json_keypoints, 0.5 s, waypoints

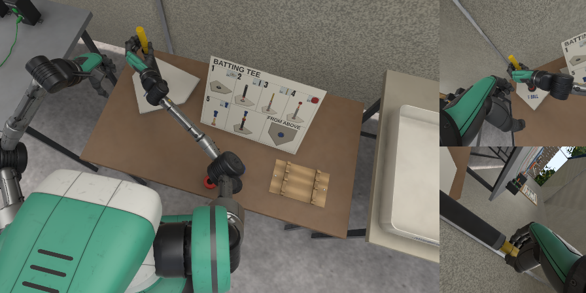R 755 18 281, 97 -23 0, 23 97 -2, 19, tips 15 30 124, 21 63 125, 4 64 125, -12 65 121, -27 60 109. L 546 91 370, 2 -11 -99, -99 13 -3, 70, tips 15 -5 124, 21 -90 126, 4 -89 125, -12 -90 122, -27 -90 109. Base. Camera 84 -221 1057, 33 -1 -94, -4 -100 0
{"right": {"points": [638.2, 45.3, 281.0, 750.6, -0.8, 281.5, 759.4, 37.1, 280.9], "thumb": [15.5, 29.7, 123.6], "index": [21.2, 63.4, 125.0], "middle": [4.4, 63.6, 125.1], "ring": [-12.4, 64.5, 120.5], "little": [-27.3, 59.8, 109.4]}, "left": {"points": [544.2, 104.0, 489.5, 501.6, 96.8, 368.8, 590.8, 85.5, 371.6], "thumb": [15.0, -4.5, 124.5], "index": [20.9, -89.7, 125.7], "middle": [4.1, -89.2, 125.3], "ring": [-12.4, -90.3, 121.6], "little": [-27.0, -89.7, 109.0]}, "base": [0.0, 0.0, 0.000]}

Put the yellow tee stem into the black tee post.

{"right": {"points": [624.1, 49.1, 281.0, 735.3, -2.5, 281.5, 746.6, 46.3, 280.7], "thumb": [14.7, 22.8, 123.8], "index": [21.5, 71.2, 125.3], "middle": [4.1, 71.1, 125.2], "ring": [-12.5, 72.3, 120.6], "little": [-27.3, 69.6, 109.4]}, "left": {"points": [544.0, 103.9, 489.6, 501.4, 96.7, 368.9, 590.7, 85.4, 371.7], "thumb": [15.3, -4.7, 124.5], "index": [20.9, -90.5, 125.5], "middle": [4.1, -89.6, 125.3], "ring": [-12.4, -90.1, 121.6], "little": [-27.2, -91.2, 108.9]}, "base": [0.0, -0.1, 0.000]}
